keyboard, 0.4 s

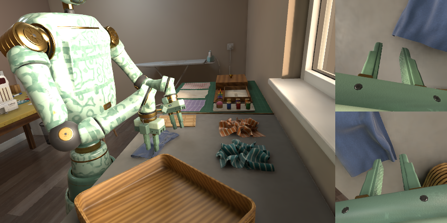R -93 405 759, 1 100 2, 88 0 -48, 27. L 18 413 969, 19 93 -31, -83 32 46, 29. Base. Camera 454, -3 33 95, 100 8 0

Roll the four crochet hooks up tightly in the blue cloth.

R> a1 r13 w29 i2 e1 l1 z12 L> a17 r16 w3 i1 e2 j7 z15
